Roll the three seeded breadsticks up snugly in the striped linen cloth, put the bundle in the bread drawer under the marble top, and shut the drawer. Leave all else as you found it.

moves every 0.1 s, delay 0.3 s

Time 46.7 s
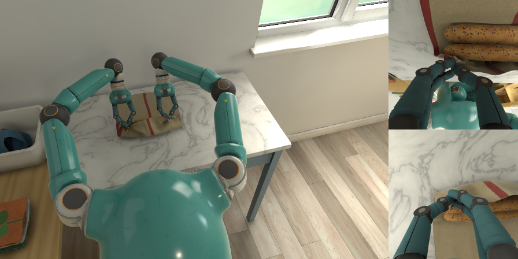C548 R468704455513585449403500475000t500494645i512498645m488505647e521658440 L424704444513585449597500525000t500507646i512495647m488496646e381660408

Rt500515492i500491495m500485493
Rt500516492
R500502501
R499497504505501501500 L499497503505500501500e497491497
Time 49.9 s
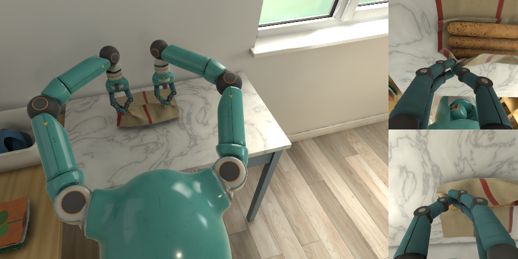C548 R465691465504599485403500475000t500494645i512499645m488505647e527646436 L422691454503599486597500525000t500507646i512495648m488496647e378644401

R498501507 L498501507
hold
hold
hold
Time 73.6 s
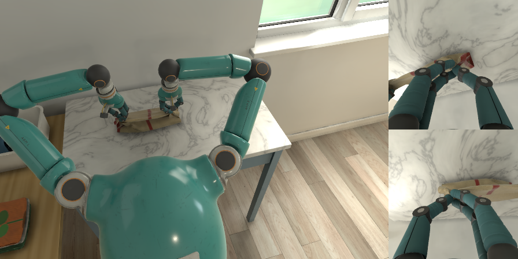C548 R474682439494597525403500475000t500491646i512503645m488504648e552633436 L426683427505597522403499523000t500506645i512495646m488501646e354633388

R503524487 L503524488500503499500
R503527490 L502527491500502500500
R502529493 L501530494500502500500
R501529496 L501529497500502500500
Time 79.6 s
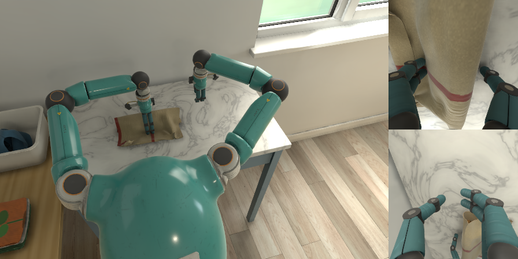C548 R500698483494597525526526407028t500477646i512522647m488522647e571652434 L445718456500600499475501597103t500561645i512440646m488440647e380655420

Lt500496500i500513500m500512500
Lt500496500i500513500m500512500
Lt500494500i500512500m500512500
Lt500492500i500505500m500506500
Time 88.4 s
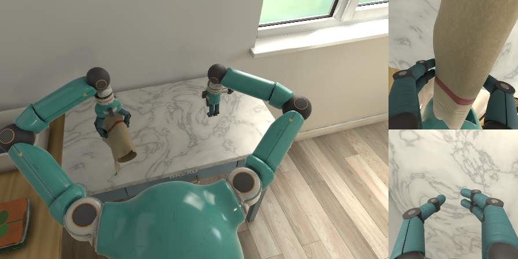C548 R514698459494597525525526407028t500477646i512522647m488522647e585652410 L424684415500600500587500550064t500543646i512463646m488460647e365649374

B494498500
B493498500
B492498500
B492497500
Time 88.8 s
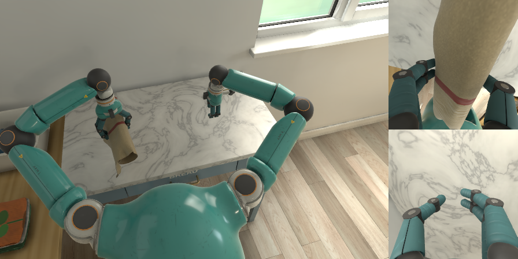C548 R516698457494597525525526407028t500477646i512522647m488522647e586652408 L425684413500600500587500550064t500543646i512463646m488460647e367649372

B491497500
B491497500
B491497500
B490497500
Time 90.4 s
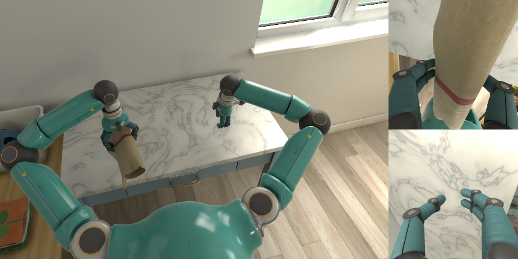C548 R525698442494597525525526407028t500477646i512522647m488522647e595652393 L434684398500600500587500550064t500543646i512463646m488460647e375649358

B495498500
B496499500
B496499500
hold
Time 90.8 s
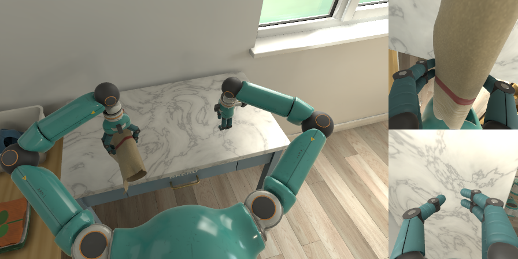C548 R526697440494597525525526407028t500477646i512522647m488522647e596652391 L435684396500600500587500550064t500543646i512463646m488460647e377649355

B498500500
hold
hold
B499499500
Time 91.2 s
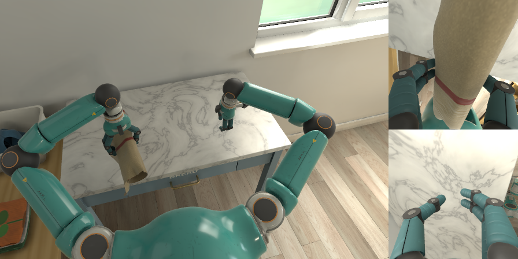C548 R526698439494597525525526407028t500477646i512522647m488522647e596652390 L436684395500600500587500550064t500543646i512463646m488460647e377649354

B498499500
B497499500
B496499500
B495498500
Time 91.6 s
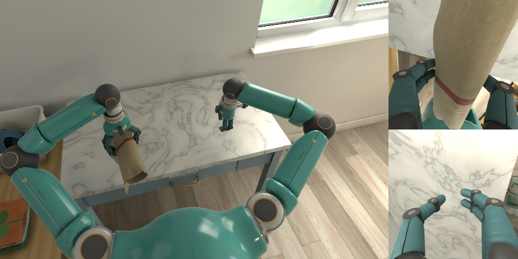C548 R527698438494597525525526407028t500477646i512522647m488522647e597652389 L436684395500600500587500550064t500543646i512463646m488460647e377649354

B494498500
B493498500
B492498500
B492497500
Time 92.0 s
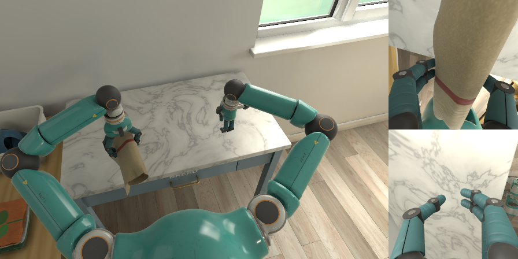C548 R528698436494597525525526407028t500477646i512522647m488522647e598652387 L437684393500600500587500550064t500543646i512463646m488460647e379649352

B492497500
B491497500
B491497500
B490497500
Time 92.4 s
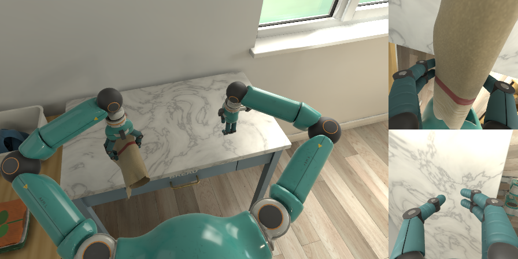C548 R530698433494597525525526407028t500477646i512522647m488522647e600652384 L439684390500600500587500550064t500543646i512463646m488460647e380649349

B490497499
B490497499
B490497500
B490497500
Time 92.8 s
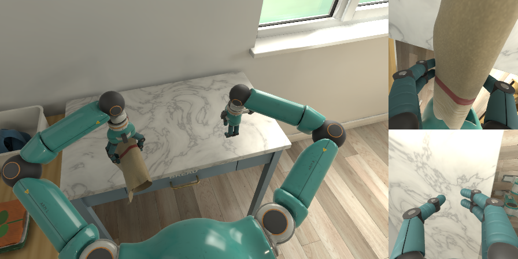C548 R532698429494597525525526407028t500477646i512522647m488522647e602652380 L441684386500600500587500550064t500543646i512463646m488460647e383649345

B490497500
B490497500
B490497500
B490497500
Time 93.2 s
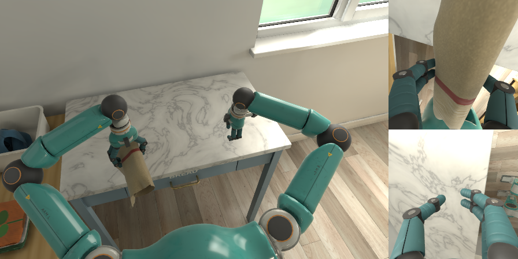C548 R534698425494597525525526407028t500477646i512522647m488522647e604652376 L443684382500600500587500549064t500543646i512463646m488460647e385649341

B491497500
B491497500
B492497500
B493498500
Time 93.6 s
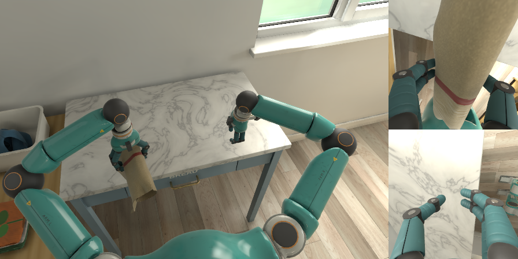C548 R537697421494597525525526407028t500477646i512522647m488522647e606652372 L446684378500600500587500549064t500543646i512463646m488460647e387649337

B493498500
B494498500
B495498500
B496499500
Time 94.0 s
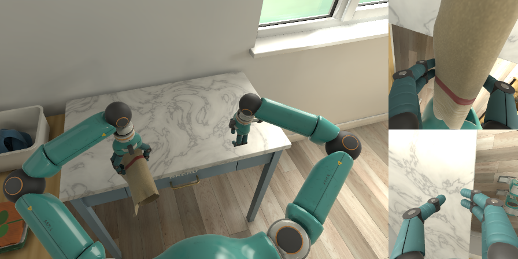C548 R538698419494597525525526407028t500477646i512522647m488522647e608652369 L447684375500600500587500549064t500543646i512463646m488460647e389649334

B496499500
hold
B498500500
hold
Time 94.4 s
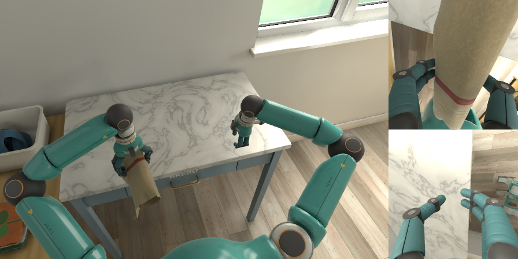C548 R539698417494597525525526407028t500477646i512522647m488522647e609652368 L448684373500600500587500549064t500543646i512463646m488460647e390649333

hold
B499499500
B498499500
B497499500
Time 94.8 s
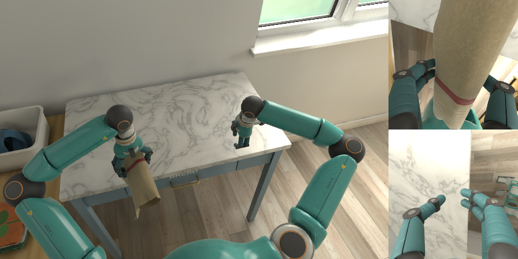C548 R539697416494597525525526407028t500477646i512522647m488522647e609652367 L448684373500600500587500549064t500543646i512463646m488460647e390649332

B496499500
B495498500
B494498499
B493498499
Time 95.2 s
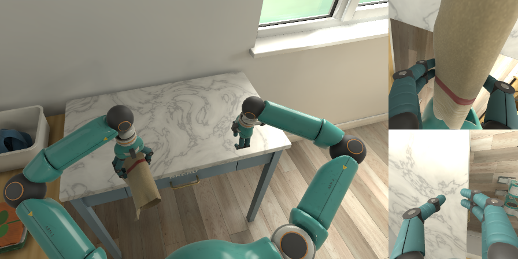C548 R540698415494597525525526407028t500477646i512522647m488522647e610652366 L449684372500600500587500549064t500543646i512463646m488460647e391649331

B492498500
B492497500
B492497500
B491497500
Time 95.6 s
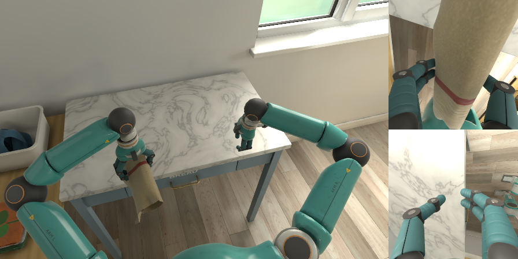C548 R542698412494597525525526407028t500477646i512522647m488522647e612652363 L451684369500600500587500549064t500543646i512463646m488460647e392649328

B490497500
B490497500
B490497500
B490497500
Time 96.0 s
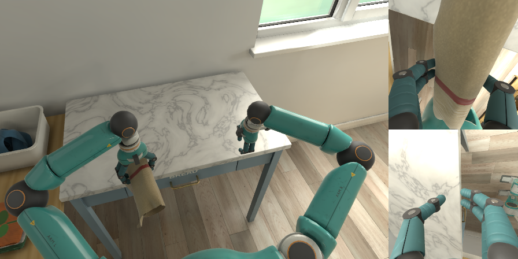C548 R544698409494597525525526407028t500477646i512522647m488522647e614652360 L453684366500600500587500549064t500543646i512463646m488460647e394649325

B490497500
B490497500
B490497500
B490497500
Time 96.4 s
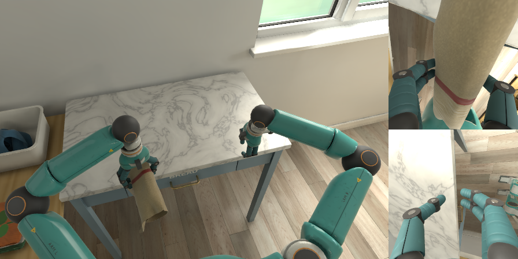C548 R546698405494597525525526407028t500477646i512522647m488522647e616652356 L455684362500600500587500549064t500543646i512463646m488460647e397649321

B490497500
B491497500
B492497499
B492497499
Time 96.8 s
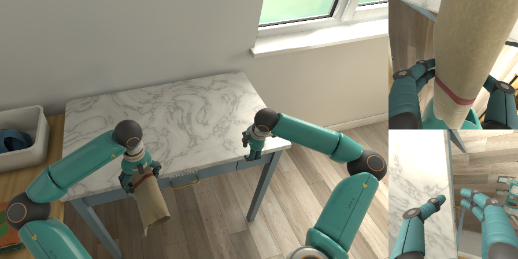C548 R548698401494597525525526407028t500477646i512522647m488522647e618652352 L457684358500600500587500549064t500543646i512463646m488460647e399649317

B493498500
B494498500
B494498500
B495499500
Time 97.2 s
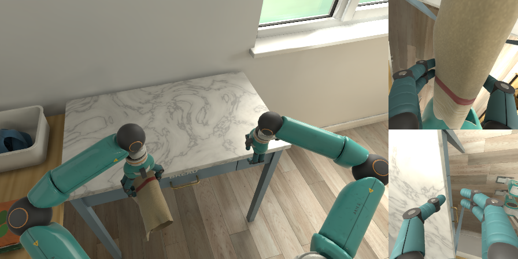C548 R551698398494597525525526407028t500477646i512522647m488522647e620652348 L460684355500600500587500549064t500543646i512463646m488460647e401649314

B496499500
B497499500
hold
B499500500
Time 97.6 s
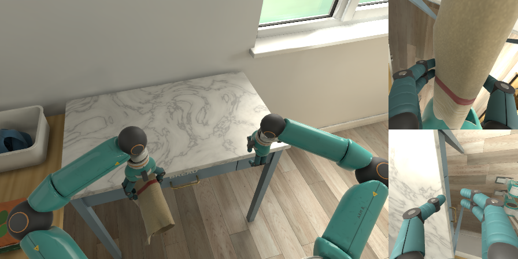C548 R552697396494597525525526407028t500477646i512522647m488522647e621652346 L461684352500600500587500549064t500543646i512463646m488460647e402649312

hold
B499500500
B498499500
B497499500
B496499500
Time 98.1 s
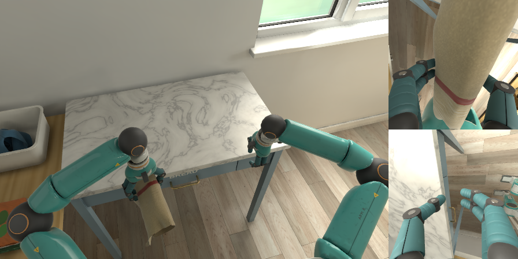C548 R552698395494597525525526407028t500477646i512522647m488522647e622652346 L461684352500600500587500549064t500543646i512463646m488460647e402649311

B495498500
B495498500
B494498500
B493498500
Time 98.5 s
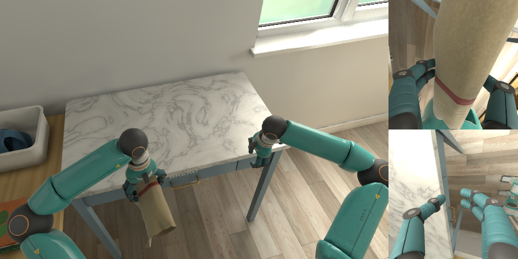C548 R553698394494597525525526407028t500477646i512522647m488522647e623652344 L462684351500600500587500549064t500543646i512463646m488460647e403649310

B492498500
B492498500
B492497500
B491497500
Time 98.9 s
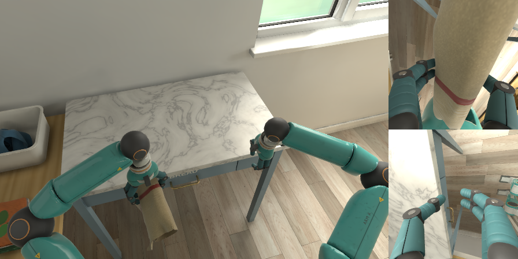C548 R554698392494597525525526407028t500477646i512522647m488522647e624652342 L463684348500600500587500549064t500543646i512463646m488460647e405649307

B490497500
B490497500
B490497500
B490497499
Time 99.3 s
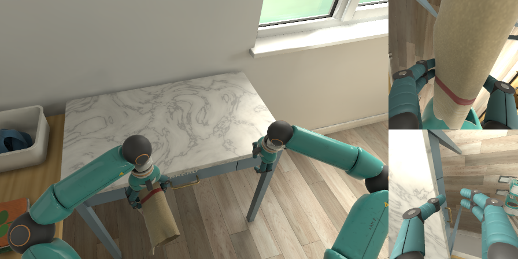C548 R556698388494597525525526407028t500477646i512522647m488522647e626652338 L465684345500600500587500549064t500543646i512463646m488460647e407649304

B490497499
B490497500
B490496500
B490496500
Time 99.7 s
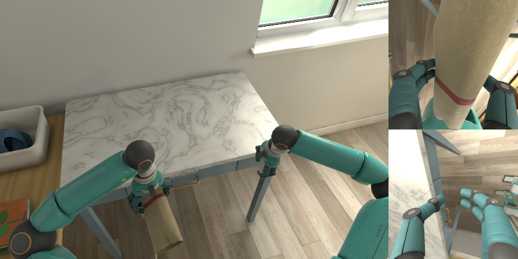C548 R559698384494597525525526407028t500477646i512522647m488522647e629652334 L467684341500600500587500549064t500543646i512463646m488460647e409649300

B490497500
B491498500
B491498500
B492497500
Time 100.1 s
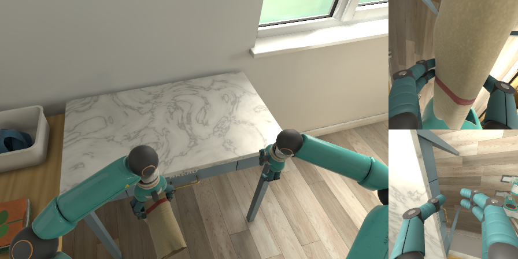C548 R561698380494597525525526407028t500477646i512522647m488522647e631652330 L470684337500600500587500549064t500543646i512463646m488460647e411649296

B493497500
B493498500
B493498500
B494498500
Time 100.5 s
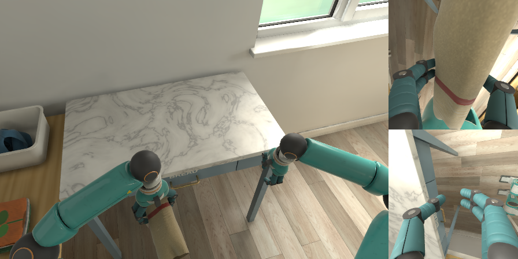C548 R563697377494597525525526407028t500477646i512522647m488522647e633652327 L472684334500600500587500549064t500543646i512463646m488460647e413649293

B496499500
B497499500
B497499500
hold
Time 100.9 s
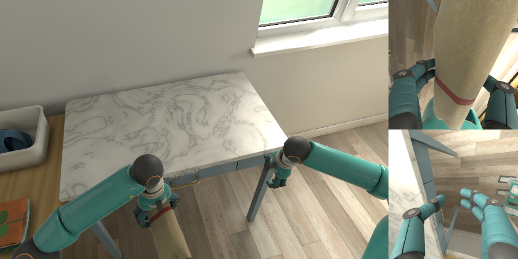C548 R564697374494597525525526407028t500477646i512522647m488522647e634652325 L473684331500600500587500549064t500543646i512463646m488460647e415649290

hold
B496499500
B489497500
B485495499
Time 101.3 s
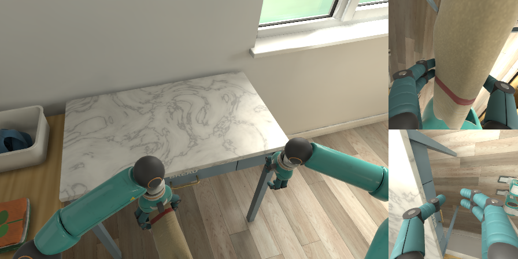C548 R565697373494597525525526407028t500477646i512522647m488522647e635652324 L474684330500600500587500549064t500543646i512463646m488460647e415649290

B488496499
hold
hold
hold
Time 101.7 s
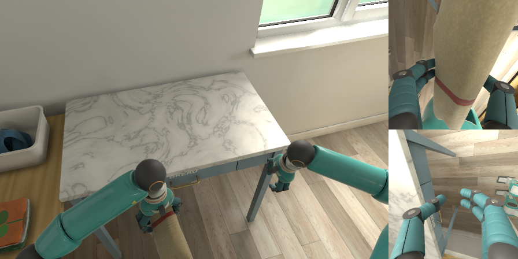C548 R567697369494597525525526407028t500477646i512522647m488522647e637652319 L476684326500600500587500549064t500543646i512463646m488460647e418649286

hold
hold
hold
hold
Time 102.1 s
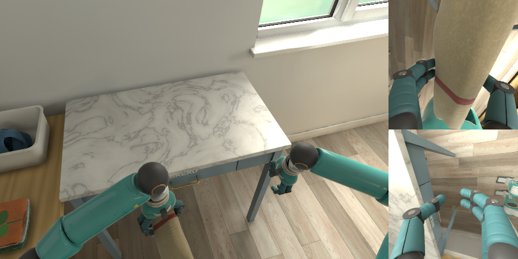C548 R567698369494597525525526407028t500477646i512522647m488522647e637652319 L476684326500600500587500549064t500543646i512463646m488460647e418649286

hold
hold
hold
hold
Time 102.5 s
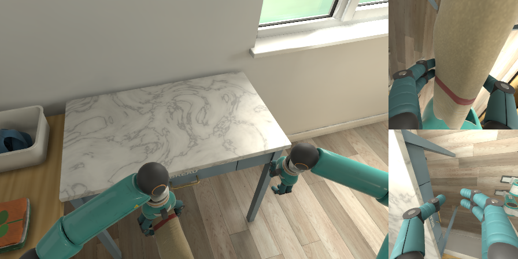C548 R567698369494597525525526407028t500477646i512522647m488522647e637652319 L476684326500600500587500549064t500543646i512463646m488460647e418649286

hold
hold
hold
hold
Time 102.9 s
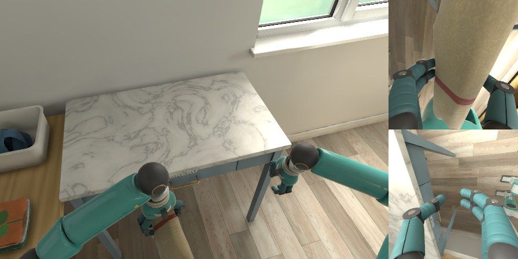C548 R567698369494597525525526407028t500477646i512522647m488522647e637652319 L476684326500600500587500549064t500543646i512463646m488460647e418649286

R488506501503500501500
R473514501506500502500
R459521502509500502500
R450526503512500503500
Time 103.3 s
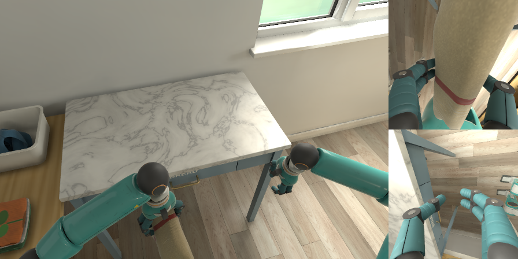C548 R567698369494596526524526407028t500477646i512522647m488522647e636652320 L476684326500600500587500549064t500543646i512463646m488460647e418649286

R444529503514499504500e465507523
R444529503514499504500
R444528503513500504500
R443530503513500504500
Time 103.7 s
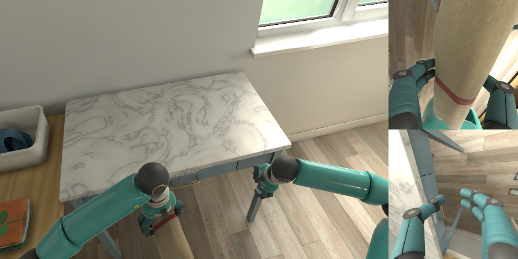C548 R548708370490591540523541412028t500477646i512522647m488522647e625655329 L476684326500600500587500549064t500543646i512463646m488460647e418649286

R444529504514500504500
R444530504514499504500
R444529504514499504500
R444530504514500504500e444527505
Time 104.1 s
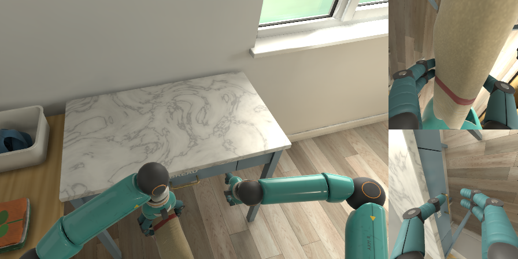C548 R523720372485581557521559422028t500477646i512522647m488522647e604663338 L476684326500600500587500549064t500543646i512463646m488460647e418649286

R445529505513500504500e442526499
R448527505513500503500
R459521504511500503500
R473517502507500502500
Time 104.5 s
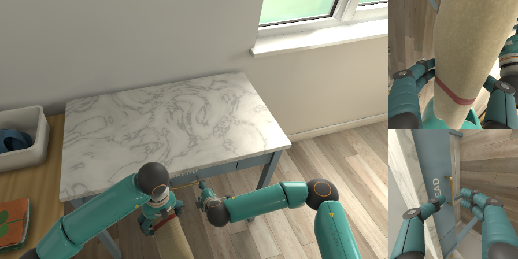C548 R499733374481567572518574435028t500477646i512522647m488522647e579674341 L476684326500600500587500549064t500543646i512463646m488460647e418649286

R487507502504500501500
R496502501
hold
hold
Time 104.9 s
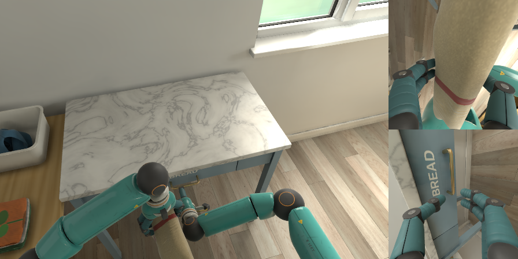C548 R483741375479556580515583446028t500477646i512522647m488522647e566682338 L476684326500600500587500549064t500543646i512463646m488460647e418649286

hold
hold
R501500501
hold
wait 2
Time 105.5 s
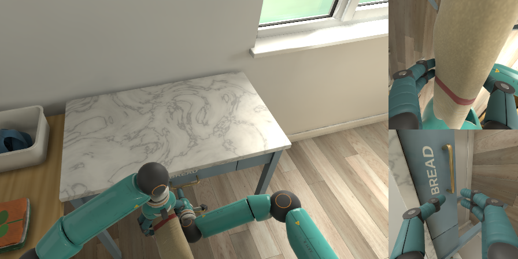C548 R483741375478556580515583446028t500477646i512522647m488522647e566682338 L476684326500600500587500549064t500543646i512463646m488460647e418649285

R508503509
R516507518
R519510523
R516512524
R509513523
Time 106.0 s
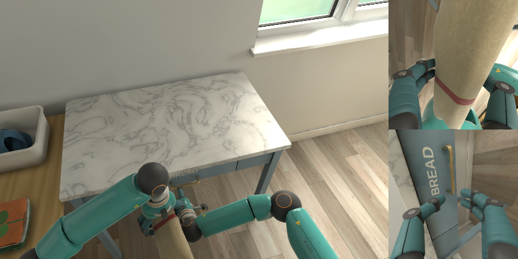C548 R485742378479556580515583446028t500477646i512522647m488522647e569683339 L476684326500600500587500549064t500543646i512463646m488460647e418649285

R500513521
R496513518
R496511515
R498506510
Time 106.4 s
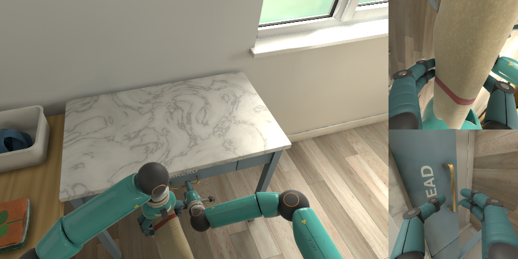C548 R490747388478556580515583446028t500477646i512522647m488522647e572686339 L476684326500600500587500549064t500543646i512463646m488460647e418649285

R499502503
hold
Rt500505500i500496500m500496500
Rt500506500i500495500m500495500
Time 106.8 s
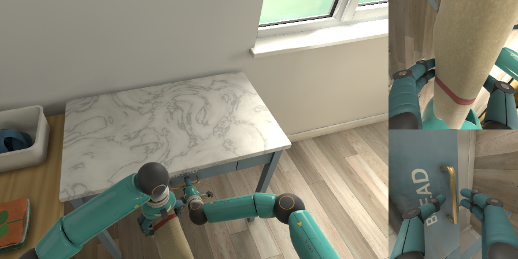C548 R489751394478556580515583446028t500477646i512522647m488522647e570689338 L476684326500600500587500549064t500543646i512463646m488460647e418649285

Rt500506500i500495500m500495500
R500500500t500506500i500495500m500495500
Rt500506500i500495500m500495500
Rt500506500i500495500m500495500
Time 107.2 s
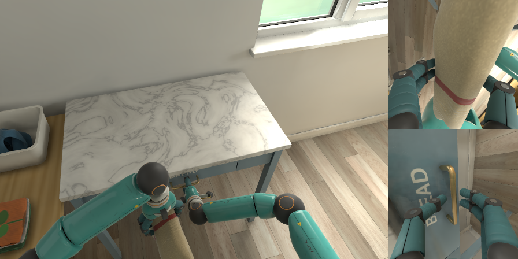C548 R489751394478556580515583446020t500481646i512518647m488519647e570688338 L476684326500600500587500549064t500543646i512463646m488460647e418649285

Rt500506500i500495500m500495500
Rt500506500i500495500m500495500
Rt500506500i500495500m500494500
Rt500501499i500499500m500497500
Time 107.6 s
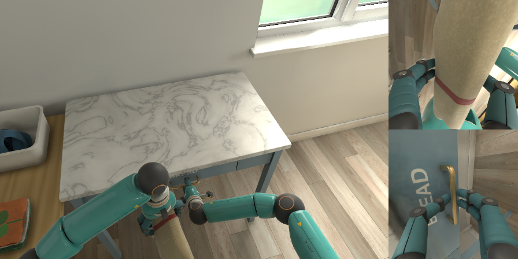C548 R489751394478556580515583446008t500488646i512513647m488513647e570689338 L476684326500600500587500549064t500543646i512463646m488460647e418649285

Rt500511494i500492496m500493496
Rt500520488i500485492m500486492
Rt500527484i500480490m500481490
Rt500525485
